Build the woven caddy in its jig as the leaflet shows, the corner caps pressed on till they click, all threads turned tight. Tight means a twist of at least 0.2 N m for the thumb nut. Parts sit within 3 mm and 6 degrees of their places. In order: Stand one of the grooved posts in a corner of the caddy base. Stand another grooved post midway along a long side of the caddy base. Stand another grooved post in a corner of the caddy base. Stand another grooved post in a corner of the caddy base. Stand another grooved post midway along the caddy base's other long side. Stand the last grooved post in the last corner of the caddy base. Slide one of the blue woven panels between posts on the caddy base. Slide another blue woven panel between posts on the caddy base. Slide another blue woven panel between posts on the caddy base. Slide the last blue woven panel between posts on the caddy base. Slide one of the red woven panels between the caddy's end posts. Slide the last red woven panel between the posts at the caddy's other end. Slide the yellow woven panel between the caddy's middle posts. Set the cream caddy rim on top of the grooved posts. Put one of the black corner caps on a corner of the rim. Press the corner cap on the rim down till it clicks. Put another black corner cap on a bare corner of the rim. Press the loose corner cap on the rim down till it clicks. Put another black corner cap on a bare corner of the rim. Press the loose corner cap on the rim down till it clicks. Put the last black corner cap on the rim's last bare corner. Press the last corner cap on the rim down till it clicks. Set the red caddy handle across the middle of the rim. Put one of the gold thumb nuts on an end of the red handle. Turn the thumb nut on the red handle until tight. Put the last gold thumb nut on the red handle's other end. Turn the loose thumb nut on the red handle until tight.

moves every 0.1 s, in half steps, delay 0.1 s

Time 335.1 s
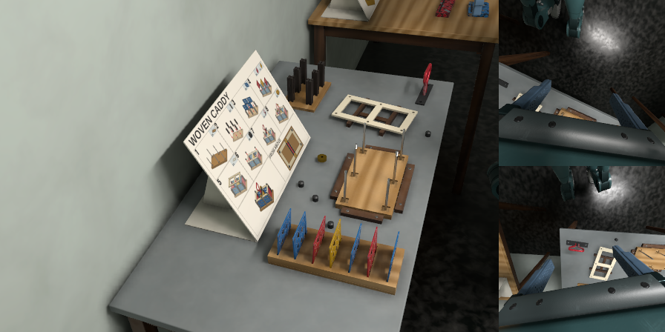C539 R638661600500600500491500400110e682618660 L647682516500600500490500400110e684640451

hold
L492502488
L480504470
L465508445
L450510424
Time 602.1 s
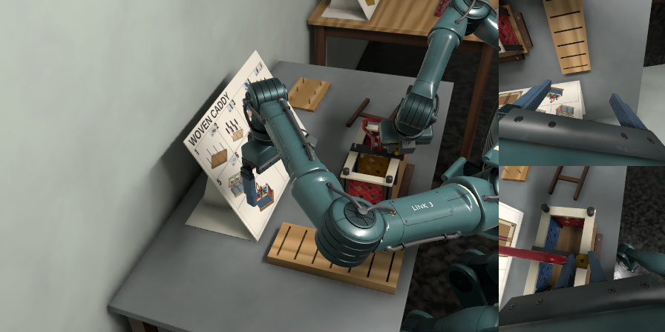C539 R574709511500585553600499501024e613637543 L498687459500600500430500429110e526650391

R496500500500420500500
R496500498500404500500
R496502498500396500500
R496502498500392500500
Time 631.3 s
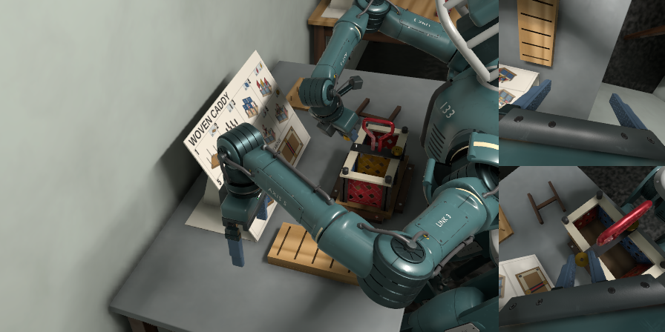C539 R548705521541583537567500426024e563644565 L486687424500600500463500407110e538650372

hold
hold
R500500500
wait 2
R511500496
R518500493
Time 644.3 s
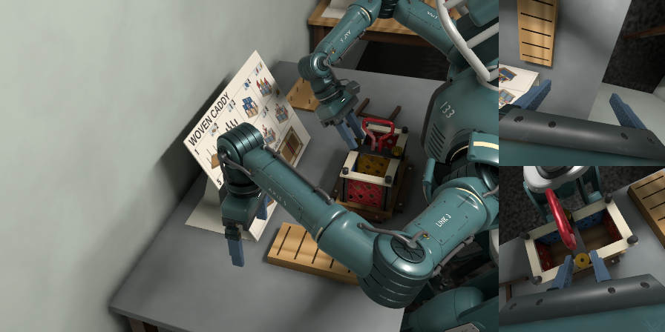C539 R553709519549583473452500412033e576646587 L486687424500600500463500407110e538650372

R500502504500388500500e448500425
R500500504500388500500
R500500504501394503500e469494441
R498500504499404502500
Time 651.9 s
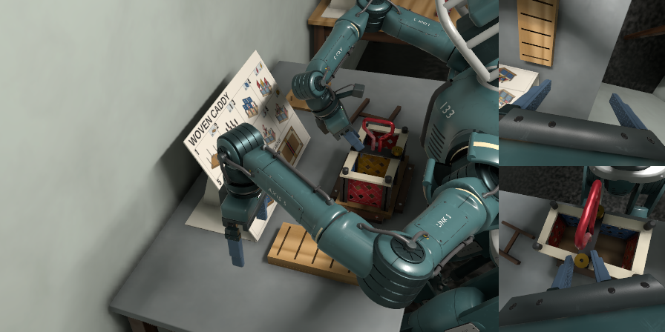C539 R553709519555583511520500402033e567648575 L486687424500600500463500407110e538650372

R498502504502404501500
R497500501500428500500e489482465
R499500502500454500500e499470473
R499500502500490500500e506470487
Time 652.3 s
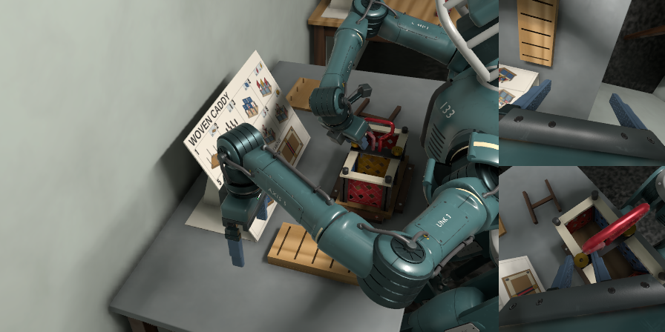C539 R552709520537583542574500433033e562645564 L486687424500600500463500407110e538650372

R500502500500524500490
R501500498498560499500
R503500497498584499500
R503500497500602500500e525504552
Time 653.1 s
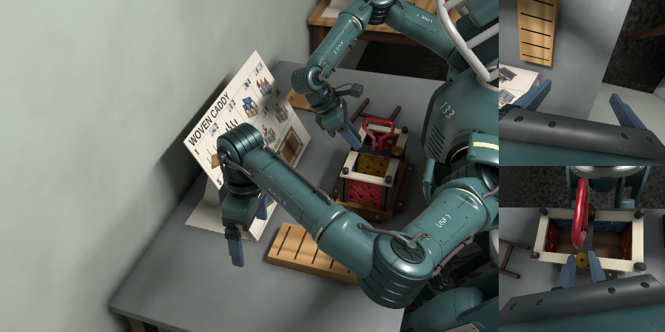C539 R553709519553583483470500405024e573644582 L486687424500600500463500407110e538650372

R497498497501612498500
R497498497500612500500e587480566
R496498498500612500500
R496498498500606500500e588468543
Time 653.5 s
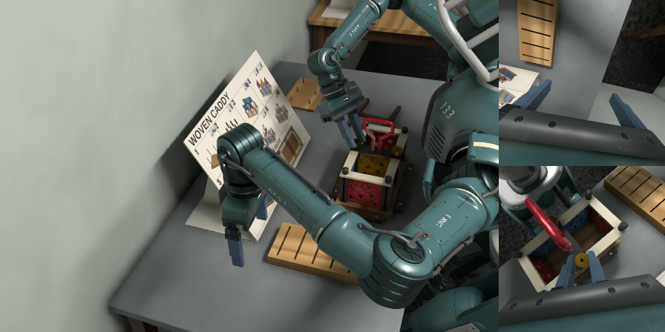C539 R552709518525583450411500455024e590641596 L486687424500600500463500407110e538650372

R496498500500596500500
R497498501500572500500
R500498500500546500500
R502498501500508500500
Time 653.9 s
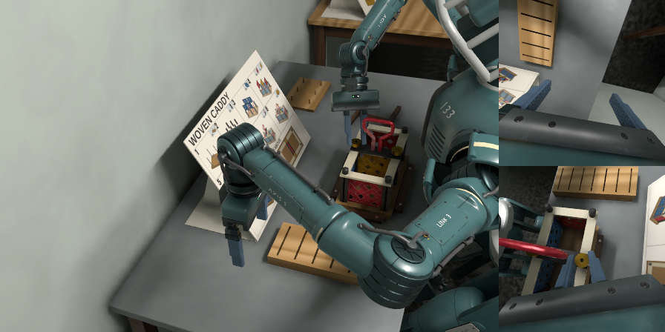C539 R551709518495583444400500508024e602635599 L486687424500600500463500407110e538650372

R502498501500474500509e484510497
R502498501501440498500
R504500502502416501500
R504502500500400500500e417534466
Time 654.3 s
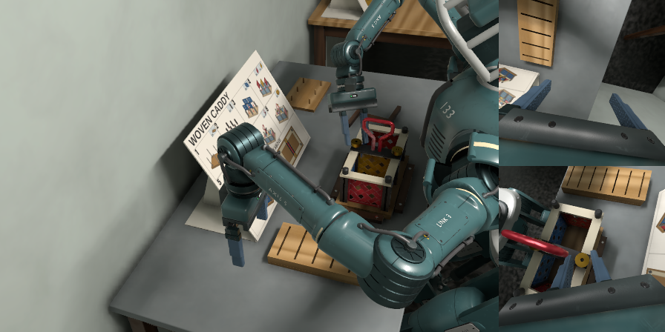C539 R552709518511583445402500481033e598637599 L486687424500600500463500407110e538650372

R506502502500392500500
R504500502500388500500
R503500503500388500500e417514429
R505500504500388500500
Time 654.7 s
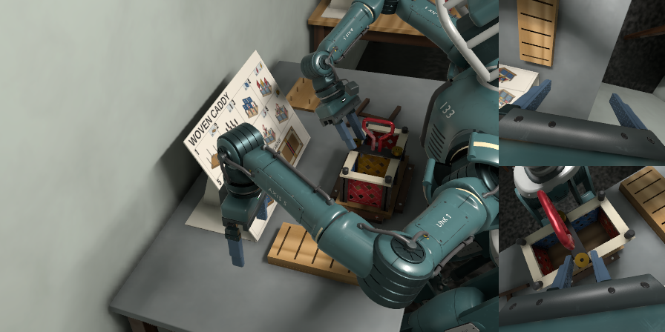C539 R552709518546583468443500418033e580644590 L486687424500600500463500407110e538650372

R504500506500388500500e438502423
R502502505500388500500
R500502504500388500500e459496430
R498500504499394502500
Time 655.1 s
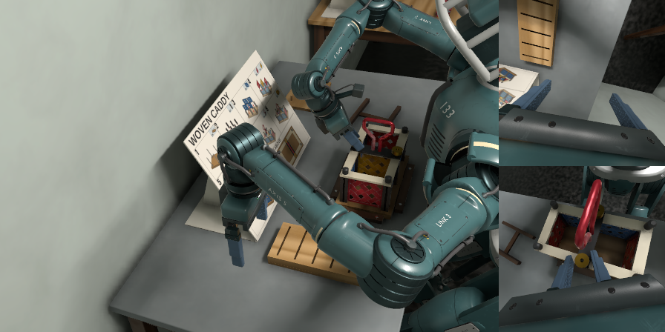C539 R553709519555583511519500402033e567645574 L486687424500600500463500407110e538650372

R498500504499404502500
R498500504500428500500e489492469
R499500502500450500500
R499500502500474500500
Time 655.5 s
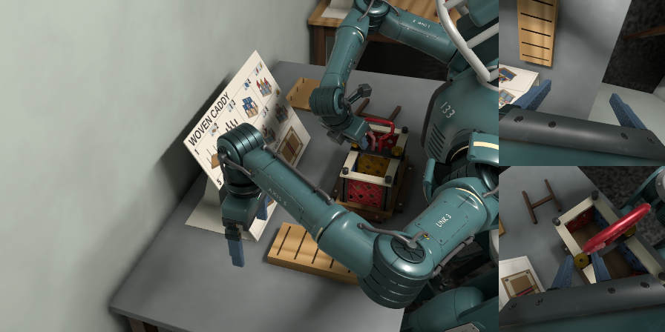C539 R552709520537583542575500434033e562643563 L486687423500600500463500407110e538650372

hold
hold
hold
R501500498502518501500
R501500498502536501490
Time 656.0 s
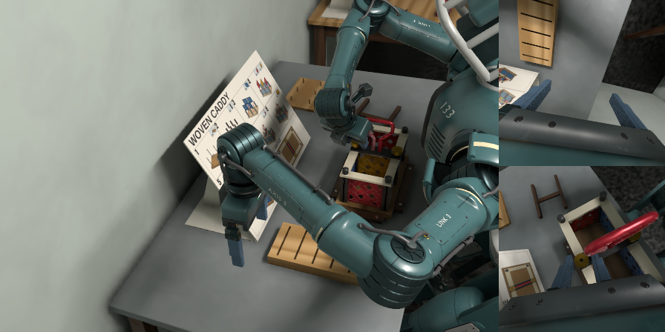C539 R552709520536583543577500436033e562644563 L486687423500600500463500407110e538650372

R501502498500562500500
R501500498500584500500e516504538
R502500496500600500500
R500498496500608500500e536500563
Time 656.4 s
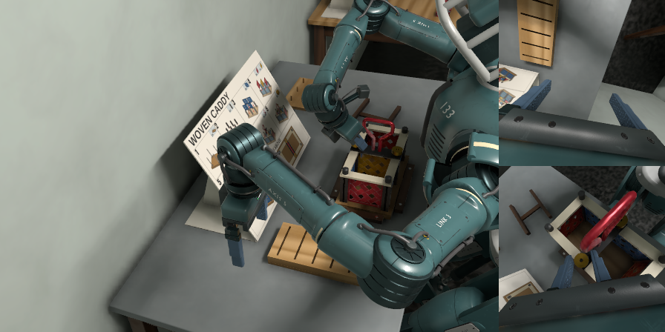C539 R552709520552583522538501407032e565645570 L486687424500600500463500407110e538650372

R500500496498610499500
R500498496500612500500e558496578
R498498495500612500500e569488576
R497498497500612500497
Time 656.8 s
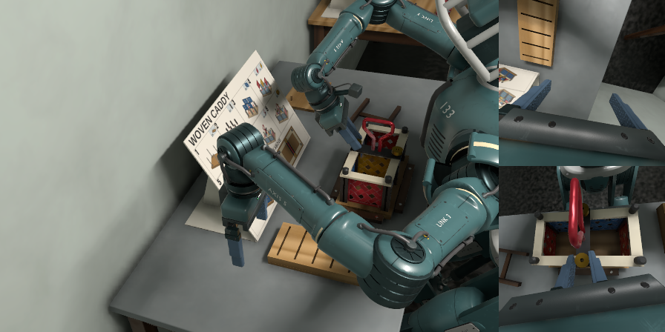C539 R552709519551583478460500408025e576644586 L486687424500600500463500407110e538650372

R497498497500612500500e586482568
R496498498500610500500
R496498498500604500500e586470542
R496498500500594500500
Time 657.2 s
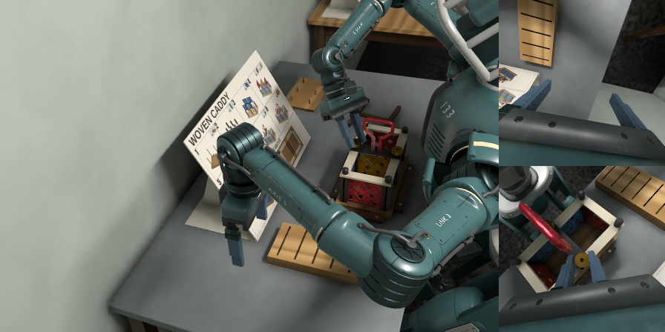C539 R552709518525583450410500456025e590641596 L486687424500600500463500407110e538650372

R497498501500572500500
R498498499500546500500
R500498500501510498500e505488498
R502498501501476498508
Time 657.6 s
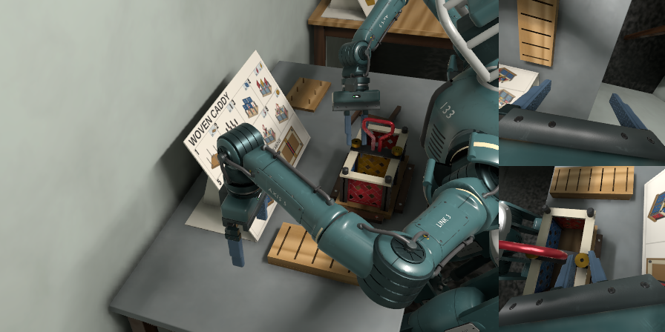C539 R551709518495583444400500508025e601635599 L486687424500600500463500407110e538650372

R502498501500440500500
R504500502500416500500e435538483
R504502500500400500500
R504500500500390500500e409524447
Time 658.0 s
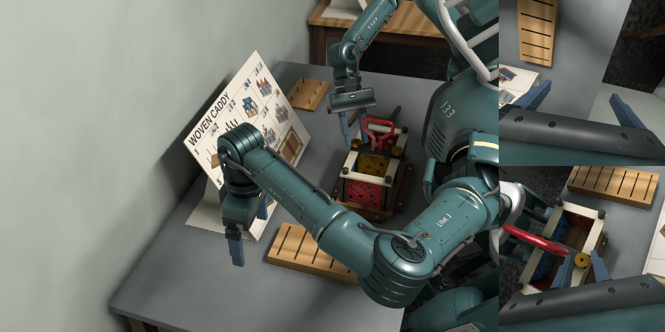C539 R552709518515583446404500473033e594640598 L486687424500600500463500407110e538650372

R506500502500388500500
R505500504500388500500e416512427
R505502504500388500500
R502502505500388500500e436504422
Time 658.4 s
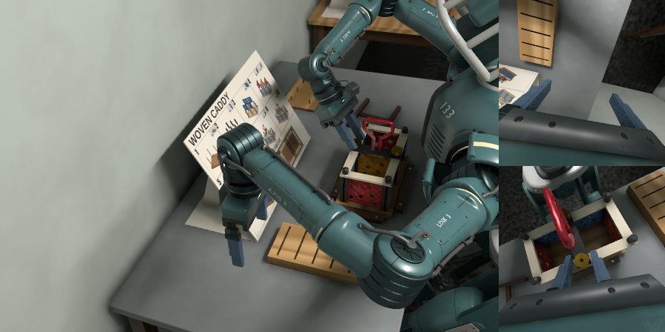C539 R552709519549583473451500413033e576645586 L486687424500600500463500407110e538650372

R502502505500388500500
R499500506500388500500e459496430
R499500506500394500500
R498500504499404502500
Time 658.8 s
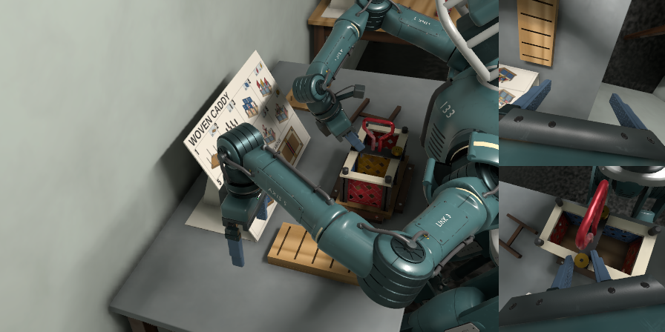C539 R552709520552583521538500408033e563645568 L486687424500600500463500407110e538650372

R499502502499426502500e489492469
R499500502500452500500
R499500502502492501500
R500500500500526500490
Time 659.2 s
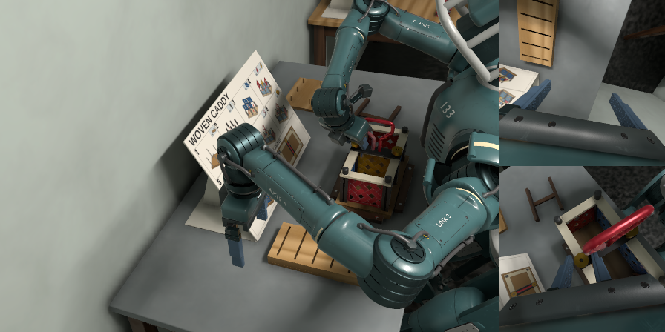C539 R552709520537583542574500433033e562644563 L486687423500600500463500407110e538650372

R501500498500560500500
R502500496500584500500e516504538
R502500494500600500500
R502500494498608499500e536500563
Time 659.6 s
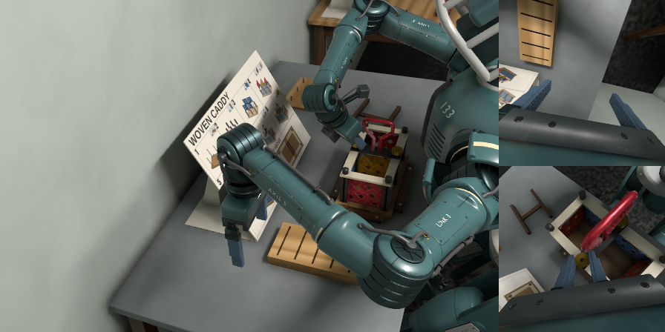C539 R552709520551583522538501408025e565645570 L486687424500600500463500407110e538650372

R500498496498612499500
R500498496500612500500
R497498497501612498500e568492575
R497498497501612498500
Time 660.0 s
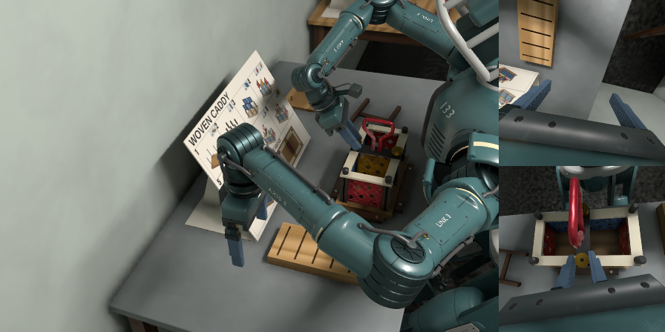C539 R552709519551583478460500408025e576645586 L486687424500600500463500407110e538650372

R497498497500610500500e585480565
R496498498500610500500
R496498498501604498500
R496498500501596498497e576462526
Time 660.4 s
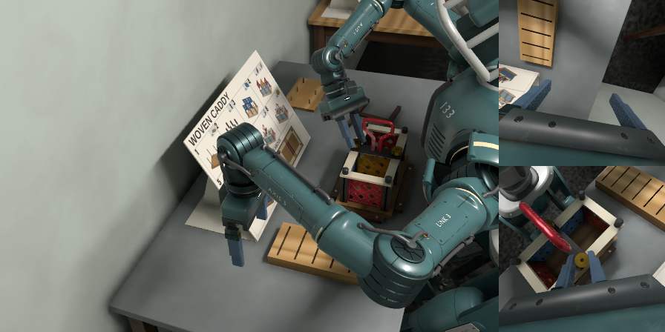C539 R552709518520583447406500465024e594641598 L486687424500600500463500407110e538650372

R497498501500572500496
R497498501500548500509
R500498500500524500500
R500498500500510500500
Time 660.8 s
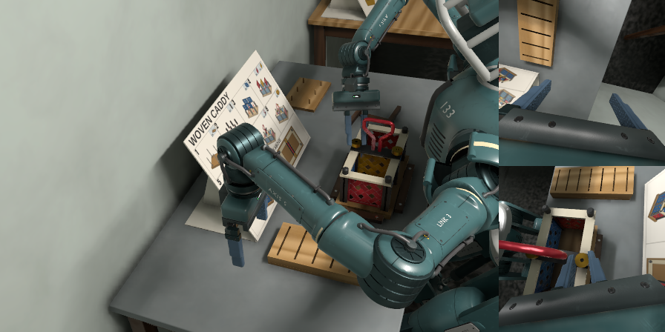C539 R551709518496583444400500508024e601636600 L486687423500600500463500407110e538650372

hold
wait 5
R502496501
hold
hold
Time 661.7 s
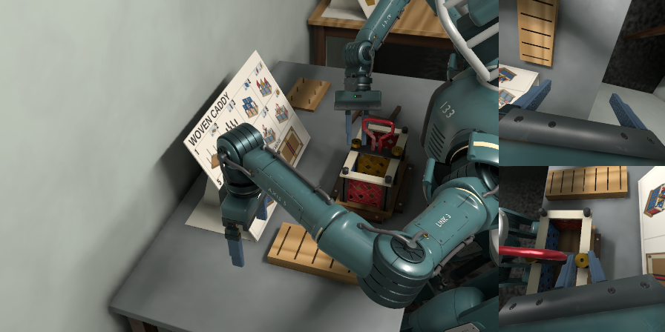C539 R551709518493583444401500512024e602635599 L486687424500600500463500407110e538650372

hold
R502498501500484500500
R502498501500464500510
R504498502500438500509e457532494
R504500502500418500500
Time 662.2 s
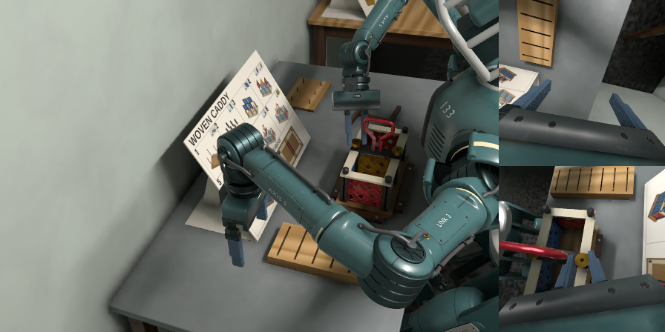C539 R551709518500583444400500501028e600637600 L486687423500600500463500407110e538650372

R504502500500400500500
R504502502500392500500e409524447
R506500502500388500500
R505500504500388500500e416510427
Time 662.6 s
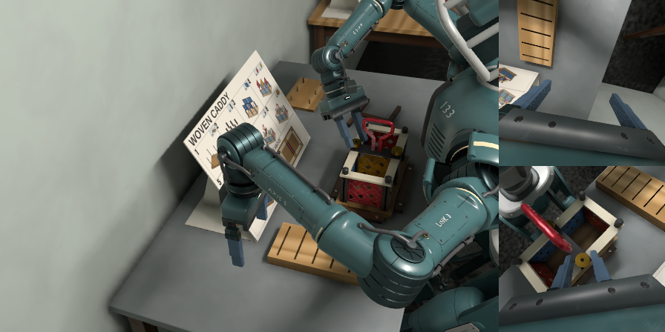C539 R552709518534583456421500439033e585644594 L486687424500600500463500407110e538650372

R503502503500388500500
R502502505502388501500e436504422
R502502505502388501500
R499500506500388500500e460494430
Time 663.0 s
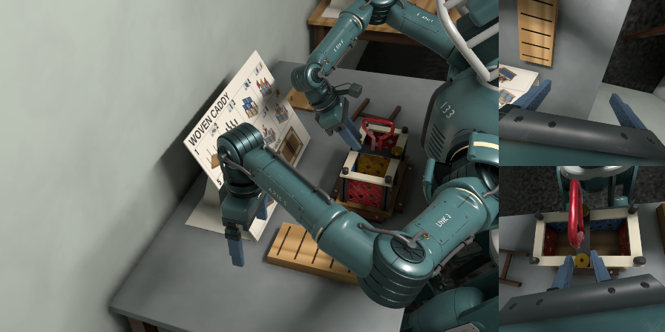C539 R553709519556583500499501400033e567646574 L486687424500600500463500407110e538650372

R498500506500394500500
R498500504500404500500
R499500502500426500500
R499500502500454500500e495492482
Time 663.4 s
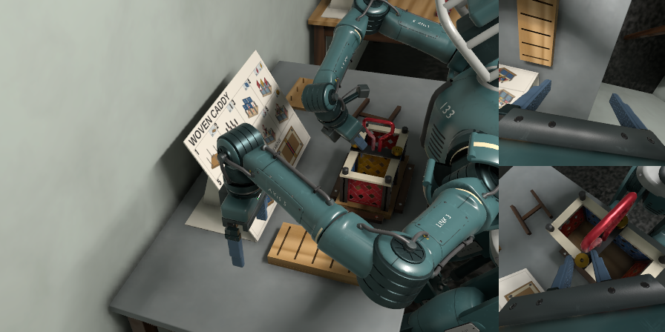C539 R552709520545583534560501420033e562645565 L486687423500600500463500407110e538650372

R499500502500492500500
R500500500500526500490
R503502499500560500500
R503500497500584500500e517504540
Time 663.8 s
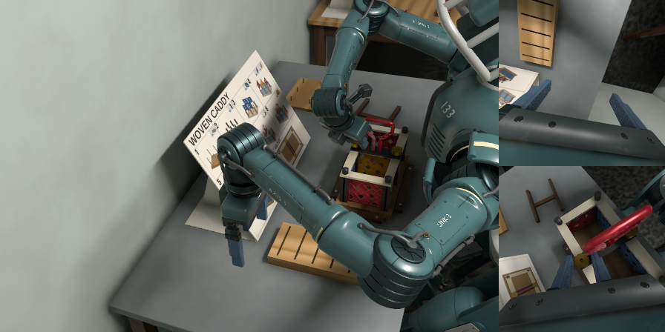C539 R552709520542583537566501425026e562645566 L486687423500600500463500407110e538650372

R502500494498600499500
R502500494500608500500e537500564
R500500496500610500500
R500498496500610500500e559494576
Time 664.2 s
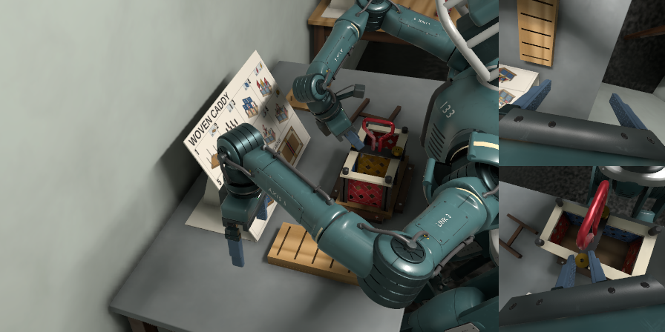C539 R553709519556583505509500400024e567646574 L486687424500600500463500407110e538650372

R499498497500612500500
R497498497500612500500e579486574
R496498498500612500500
R496498498501610498500e592476560
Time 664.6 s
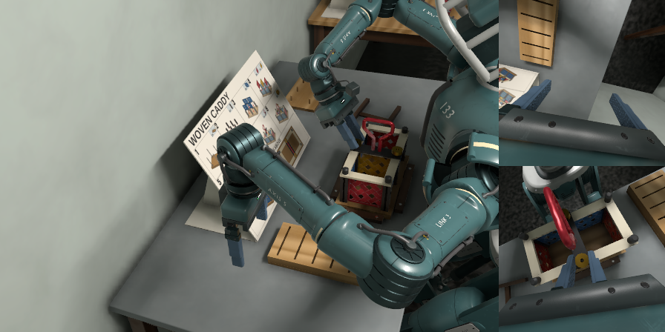C539 R552709518543583463435500424024e580645590 L486687424500600500463500407110e538650372

R496498500501604498500
R497498501503594499500
R497498501502574501500e557460510
R499498502500546500500
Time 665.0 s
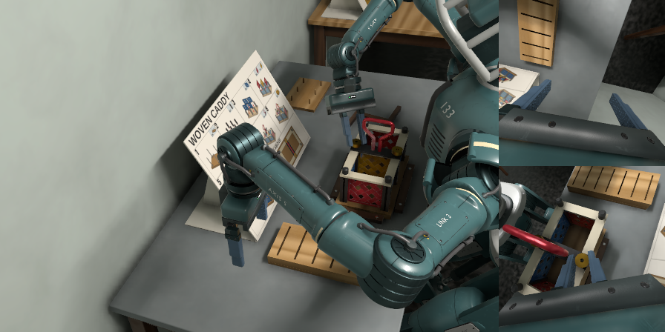C539 R551709518507583444401500489024e598640600 L486687424500600500463500407110e538650372

R501498503500508500500
R504498502502474501509
R504498502502440501500
R504500502502416501500e434532480
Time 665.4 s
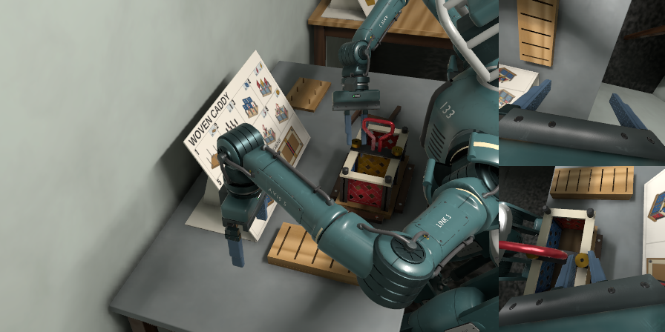C539 R551709518499583444400500501027e601637600 L486687423500600500463500407110e538650372

R504502502500400500500
R504500500500392500500e409522447
R504500502500388500500
R503500503500386500500e415512426
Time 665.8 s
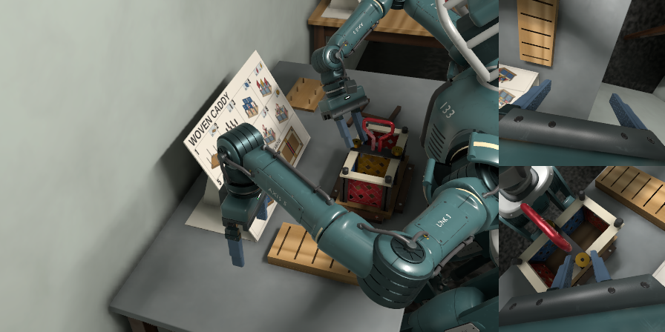C539 R552709518538583459427500431033e581645590 L486687424500600500463500407110e538650372

R505502504500386500500
R505502504500388500500e436504422
R502502505502388501500
R499500506502390501500e459496430
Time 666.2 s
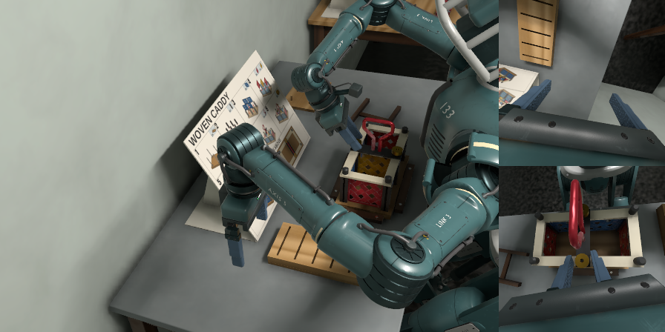C539 R553709519556583494489500401033e569646578 L486687424500600500463500407110e538650372

R498500506500394500500
R498500504500404500500e481490454
R499500502500426500500
R499500502500450500500
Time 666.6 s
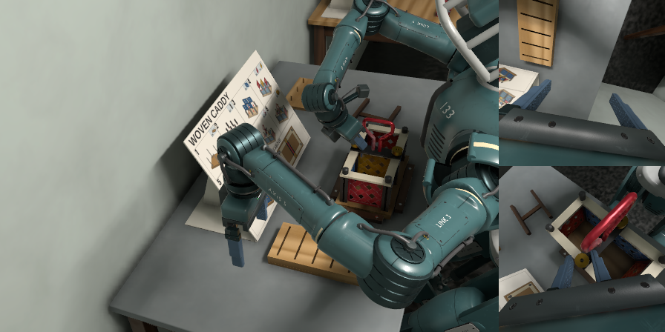C539 R552709520545583534560500420033e562646566 L486687424500600500463500407110e538650372

R499502502500476500500
hold
R500500500
R500500500500500500500
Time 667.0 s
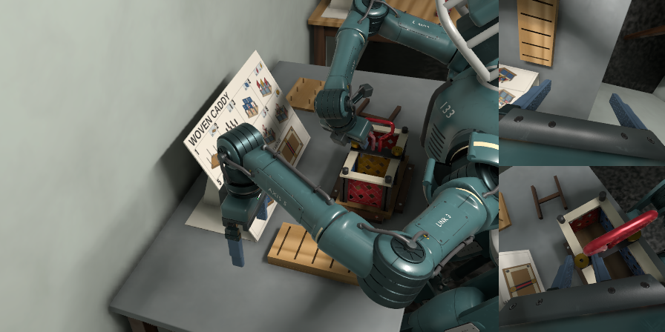C539 R552709520536583544577500436033e561645563 L486687424500600500463500407110e538650372

R500500500500502500500
R500500500498514499500
R501502498497534501490
R501502498499560502500e509504524
R501500498500582500500
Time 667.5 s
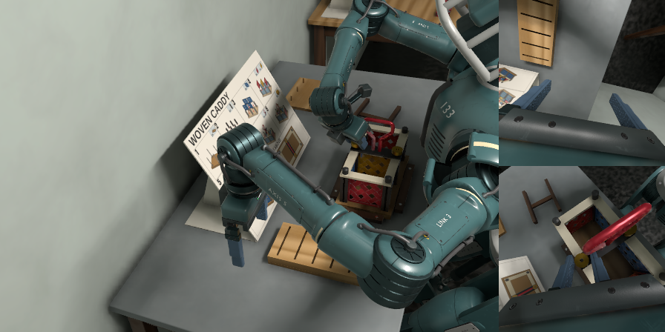C539 R552709520542583537566500425026e562646565 L486687424500600500463500407110e538650372

R502498496498600499500e526502551
R500498496500608500500
R500498496500612500500e546498570
R500498496500612500500
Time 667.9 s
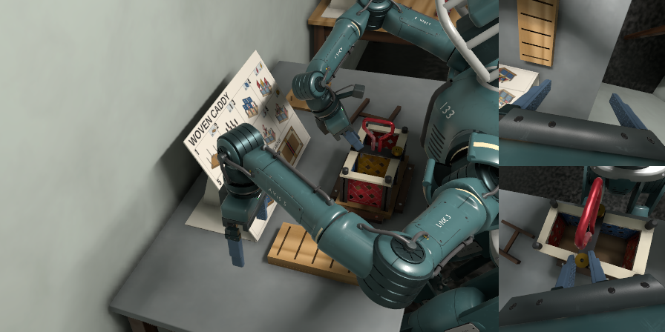C539 R553709519556583500500500400024e567646575 L486687424500600500463500407110e538650372

R497498497500612500500e570490579
R497498497501612498500
R496498498500612500500e588482569
R496498498500610500500
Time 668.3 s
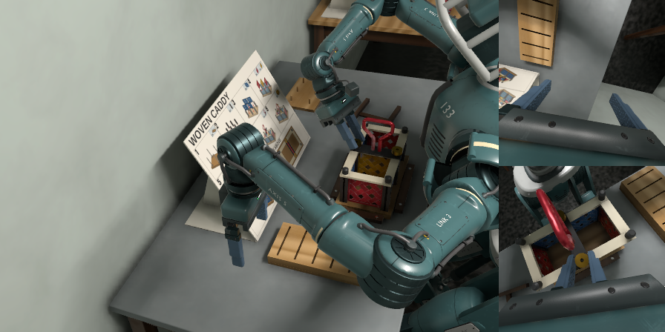C539 R552710518534583456421500438024e585644594 L486687424500600500463500407110e538650372

R496498500500606500500e588470543
R496498500500596500500
R497498501500572500500
R499498502500548500500
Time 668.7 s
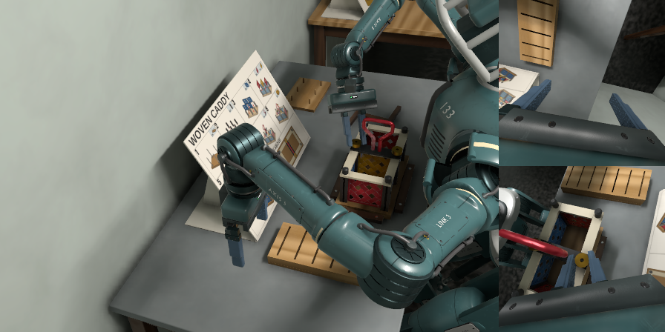C539 R551710518500583444400500500024e600638600 L486687423500600500463500407110e538650372

R500498500501526498500
hold
hold
hold
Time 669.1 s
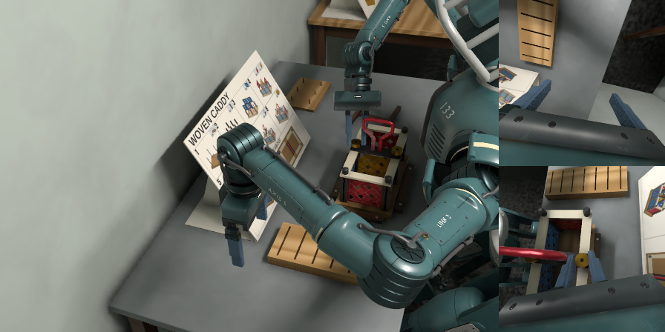C539 R551709518493583445401500512024e602636600 L486687424500600500463500407110e538650372

R502498501500482500509
R502498501500462500500e476520500
R502498501500436500500
R504500502499412502500
